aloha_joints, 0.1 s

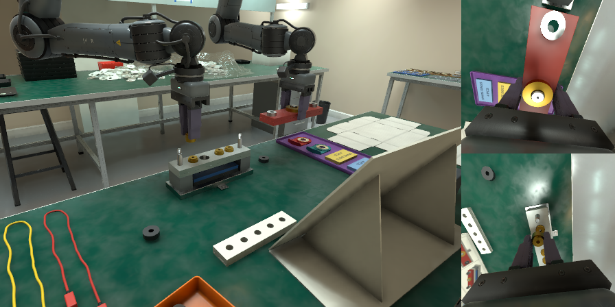R joints -20 13 -36 120 -17 -97 -36, 220 -68 939, 0 -1 -100, -100 -2 0, 25. L joints -33 4 -3 125 39 -93 57, 226 290 933, -1 0 -100, -100 -2 1, 58. Torso joints 617. Base. Camera 788 -382 1179, -72 55 -42, 60 80 3
[-0.584, 0.068, -0.048, 2.189, 0.676, -1.619, 0.993, 0.62, -0.348, 0.228, -0.628, 2.097, -0.293, -1.691, -0.635, 0.26, 0.617, 0.000, 0.000, 0.000]

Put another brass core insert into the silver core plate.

[-0.584, 0.073, -0.050, 2.196, 0.676, -1.626, 0.998, 0.51, -0.274, 0.217, -0.739, 2.017, -0.289, -1.674, -0.538, 0.00, 0.618, 0.000, 0.000, 0.000]
